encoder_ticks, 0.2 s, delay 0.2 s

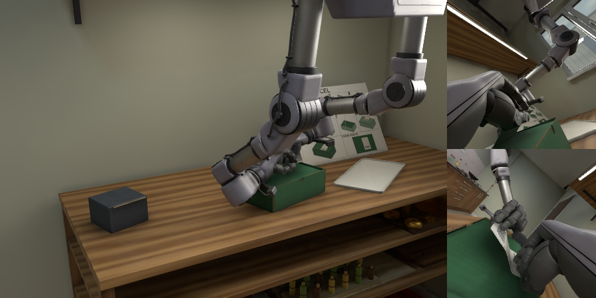R joints -5 -3 84 71 -79 -102, 346 -16 86, 13 58 -80, 5 81 59, 0, tips 21 44 80, 20 47 124, 5 44 74, -11 40 66, -27 37 59. L joints 0 1 56 107 -96 -114, 270 -1 112, -4 -94 -35, -16 35 -92, 0, tips 15 -39 124, 21 -55 125, 5 -52 124, -12 -43 56, -28 -40 51. Torso joints 611. Base. Camera -578 1000 525, 73 -63 -27, -66 -75 -3
1995,2009,3005,2860,1150,883,0,21,44,80,20,47,124,5,44,74,-11,40,66,-27,37,59,2045,2062,2688,3264,952,754,0,15,-39,124,21,-55,125,5,-52,124,-12,-43,56,-28,-40,51,611,0,0,2048

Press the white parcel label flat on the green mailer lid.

1997,2009,2998,2858,1153,877,0,22,44,80,21,45,123,5,44,74,-11,39,67,-27,37,59,2046,2062,2686,3267,950,753,23,15,-25,124,22,-65,126,5,-64,125,-12,-41,61,-28,-39,56,610,0,0,2048
